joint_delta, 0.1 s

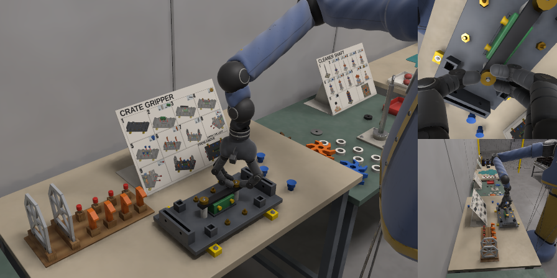R joints 74 54 -102 122 -74 -21 157, 550 -285 91, 1 0 -100, 100 -1 1, 18, tips 0 -23 158, 15 13 159, -15 22 161. Torso joints 918. Base. Camera 273 826 919, 27 -82 -50, -95 -32 1

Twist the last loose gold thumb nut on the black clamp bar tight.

R499503500500502500497511t500494500i500511500m500506499 B500500500
